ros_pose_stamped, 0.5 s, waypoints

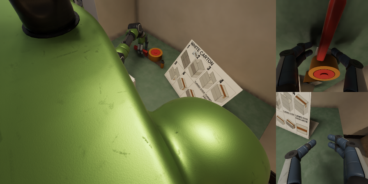R 419 -259 219, 79 11 -60, 20 -98 9, 30, tips 0 -24 145, 12 23 147, -12 23 146. L 653 528 37, 6 -16 -99, 93 36 0, 50, tips 0 34 145, 12 -33 146, -12 -33 147. Base. Camera 2 -216 855, 36 46 -81, 78 -62 0
right_pose: {position: {x: 0.4191, y: -0.2587, z: 0.2186}, orientation: {x: -0.887, y: -0.111, z: -0.447, w: 0.007}}
right_gripper: {position: 0.0302}
right_thumb: {thumb_x: 0.0000, thumb_y: -0.0242, thumb_z: 0.1454}
right_index: {index_x: 0.0115, index_y: 0.0230, index_z: 0.1468}
right_middle: {middle_x: -0.0115, middle_y: 0.0230, middle_z: 0.1464}
left_pose: {position: {x: 0.6532, y: 0.5281, z: 0.0373}, orientation: {x: 0.564, y: 0.822, z: -0.049, w: 0.071}}
left_gripper: {position: 0.0495}
left_thumb: {thumb_x: 0.0000, thumb_y: 0.0338, thumb_z: 0.1454}
left_index: {index_x: 0.0115, index_y: -0.0330, index_z: 0.1464}
left_middle: {middle_x: -0.0115, middle_y: -0.0326, middle_z: 0.1468}
base: {forward: 0.0000, left: 0.0000, turn_left: 0.000}

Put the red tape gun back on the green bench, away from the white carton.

right_pose: {position: {x: 0.4191, y: -0.2587, z: 0.2187}, orientation: {x: -0.887, y: -0.111, z: -0.447, w: 0.007}}
right_gripper: {position: 0.0307}
right_thumb: {thumb_x: 0.0000, thumb_y: -0.0245, thumb_z: 0.1454}
right_index: {index_x: 0.0115, index_y: 0.0225, index_z: 0.1467}
right_middle: {middle_x: -0.0115, middle_y: 0.0235, middle_z: 0.1464}
left_pose: {position: {x: 0.6405, y: 0.5266, z: 0.1203}, orientation: {x: 0.621, y: 0.779, z: -0.054, w: 0.068}}
left_gripper: {position: 0.0536}
left_thumb: {thumb_x: 0.0000, thumb_y: 0.0355, thumb_z: 0.1454}
left_index: {index_x: 0.0115, index_y: -0.0346, index_z: 0.1464}
left_middle: {middle_x: -0.0115, middle_y: -0.0348, middle_z: 0.1468}
base: {forward: -0.0001, left: 0.0002, turn_left: 0.000}
